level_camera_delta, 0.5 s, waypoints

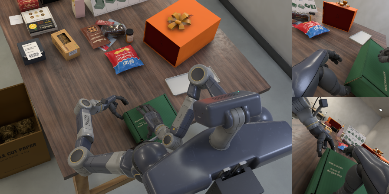R 125 1392 817, -28 88 39, -37 -47 80, 96, tips 16 -27 114, 21 116 118, 4 116 119, -12 117 115, -28 114 95. L 29 1439 909, 75 65 -15, -20 0 -98, 73, tips 15 -2 124, 23 -91 126, 6 -91 125, -10 -40 66, -21 -39 60. Base. Camera 1496, 8 82 57, 100 -10 0

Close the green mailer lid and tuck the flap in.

R498511509508502503500t501503502i500500500m500501500r500500500l500501499 L499501503500500500499t500499500i500500500m500500500r500500500l500500500 B500500500
